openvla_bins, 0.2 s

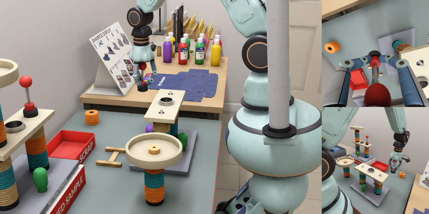R -70 -97 1428, 2 91 40, 53 34 -78, 21, tips 0 -19 146, 16 9 147, -16 10 147. Base. Camera 706, 0 -92 -40

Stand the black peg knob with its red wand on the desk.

108 147 151 128 139 134 12 128 128 128 127 128 127 129 128 128 128 128 128
